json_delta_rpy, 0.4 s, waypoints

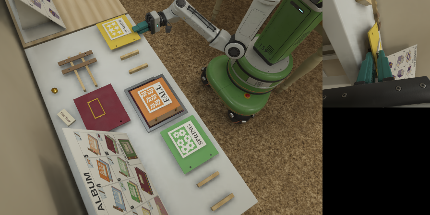R 758 -277 22, 100 0 -9, 9 0 100, 12. Base. Camera 1069 420 773, -26 -34 -90, -87 50 6

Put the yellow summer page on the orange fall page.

{"arm": {"position": {"x": 4.0, "y": -0.6, "z": 0.7}, "rotation": {"roll": 0.0, "pitch": -2.1, "yaw": 0.0}, "grip": 0.00}, "base": {"forward": 0.0, "left": -0.1, "turn_left": 0.0}}
